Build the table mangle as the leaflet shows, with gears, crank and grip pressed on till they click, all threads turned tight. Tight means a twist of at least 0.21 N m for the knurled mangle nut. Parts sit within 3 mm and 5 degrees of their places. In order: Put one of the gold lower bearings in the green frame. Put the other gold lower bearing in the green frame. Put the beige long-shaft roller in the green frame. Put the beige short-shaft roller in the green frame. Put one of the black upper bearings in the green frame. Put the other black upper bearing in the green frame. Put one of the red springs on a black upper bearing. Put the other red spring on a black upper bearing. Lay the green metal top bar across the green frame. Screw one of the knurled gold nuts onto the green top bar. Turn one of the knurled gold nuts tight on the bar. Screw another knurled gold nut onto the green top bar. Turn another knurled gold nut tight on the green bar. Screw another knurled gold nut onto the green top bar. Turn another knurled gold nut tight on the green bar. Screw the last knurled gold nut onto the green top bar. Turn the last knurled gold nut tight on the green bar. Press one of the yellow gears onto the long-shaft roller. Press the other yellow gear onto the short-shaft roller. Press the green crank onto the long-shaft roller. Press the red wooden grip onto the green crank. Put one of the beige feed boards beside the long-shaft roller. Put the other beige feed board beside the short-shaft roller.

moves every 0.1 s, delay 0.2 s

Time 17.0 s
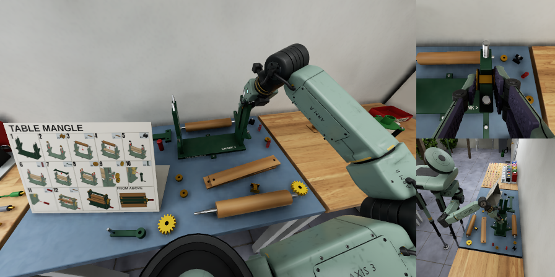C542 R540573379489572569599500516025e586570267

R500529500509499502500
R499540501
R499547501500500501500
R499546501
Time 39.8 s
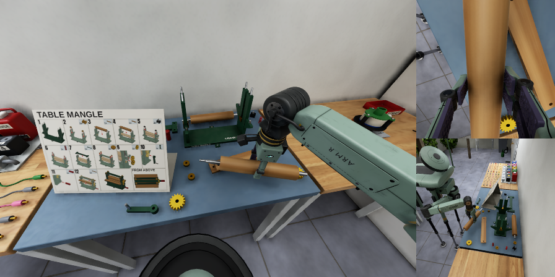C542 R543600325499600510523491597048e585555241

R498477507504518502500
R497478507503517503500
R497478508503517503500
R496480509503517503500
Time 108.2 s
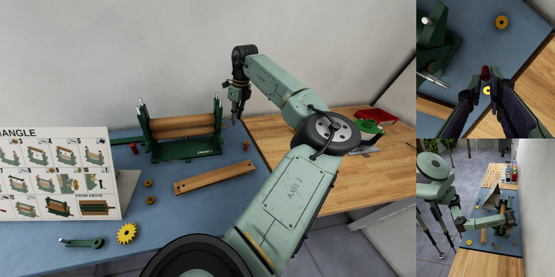C542 R533595390501600501572499569013e563554307

B500479501
B500489501
hold
hold
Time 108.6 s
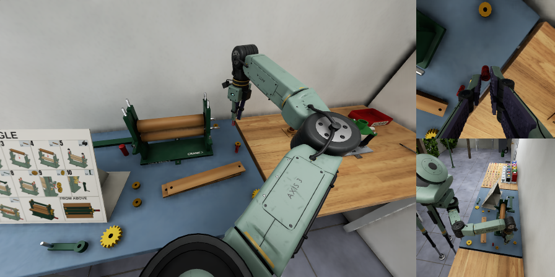C542 R533595390500600500572500569013e561554306

hold
R500500500
hold
hold
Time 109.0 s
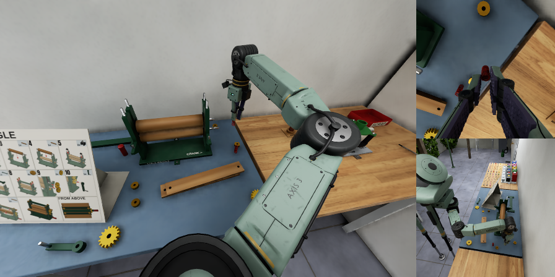C542 R533595390500600501572500569013e561554306

hold
B500493500
B500484500
B500476500
B499474500
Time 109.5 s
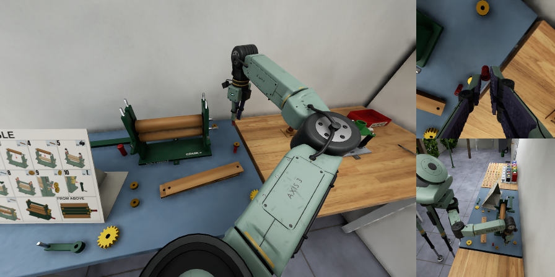C542 R533595390501600501572499569013e562554307

B499478500
B500487500
hold
hold
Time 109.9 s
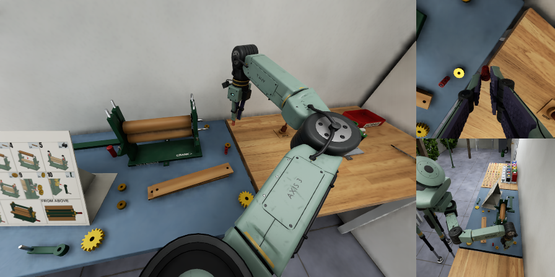C542 R533595390500600501572500569013e561554306

hold
hold
hold
hold
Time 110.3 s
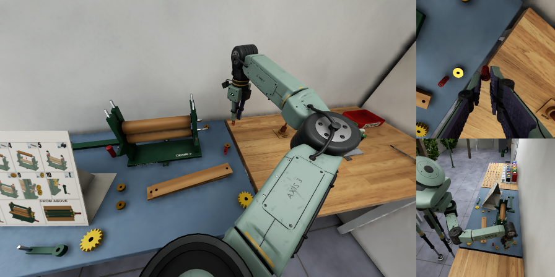C542 R533595390500600501572499569013e561554307

B500501500
B500505500
B500513500
B500522500
B500530500
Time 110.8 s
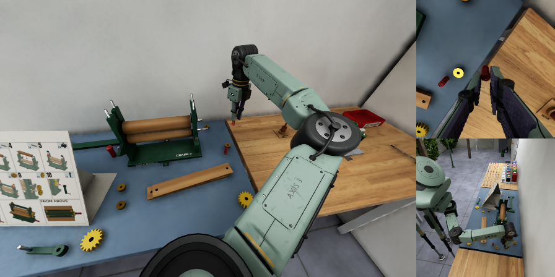C542 R533595390500600500572500569013e560554306

B500534500
B500534500
B500531500
B500526500
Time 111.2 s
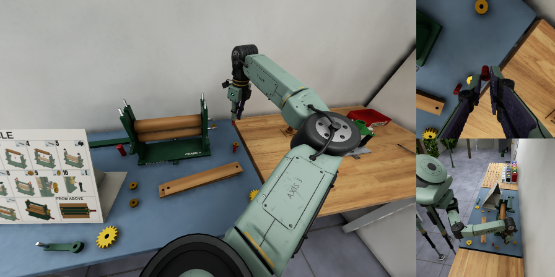C542 R533595390500600501572500569013e559554306

B500519500
B500510500
hold
hold
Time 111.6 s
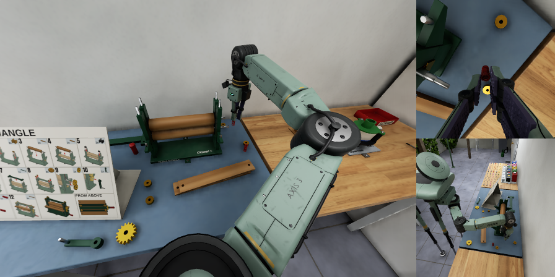C542 R533595390500600501572499569013e561554307

hold
hold
hold
hold
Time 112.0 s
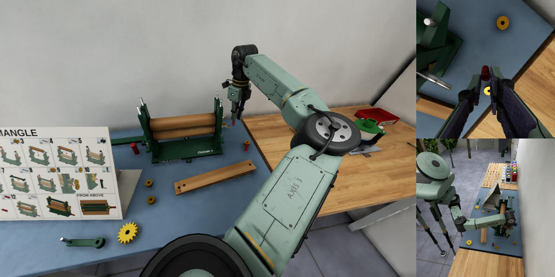C542 R533595390500600501572500569013e561554306

B500499500
B500493500
B500484500
B500476500
B500473499
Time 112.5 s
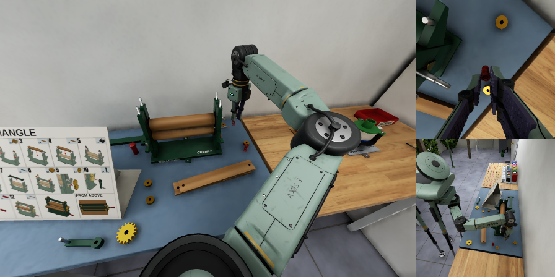C542 R533595390500600501572499569013e562554307

B500476499
B500485500
hold
hold
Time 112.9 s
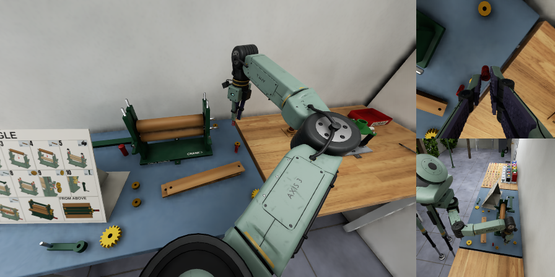C542 R533595390500600500572500569013e561554306

hold
hold
hold
hold
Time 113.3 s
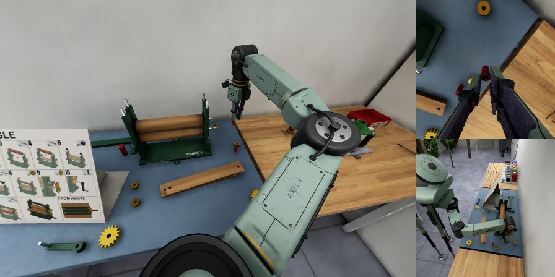C542 R533595390500600501572499569013e561554306

hold
B500495500
B500487500
B500478500
B500474500
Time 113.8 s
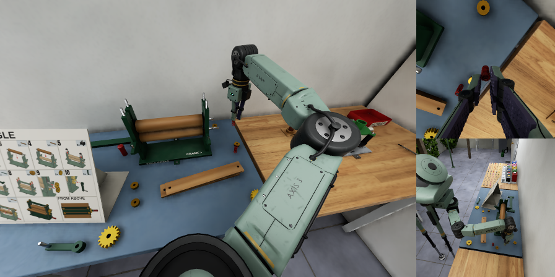C542 R533595390500600501572499569013e563554307

B500476500
B500484500
hold
hold
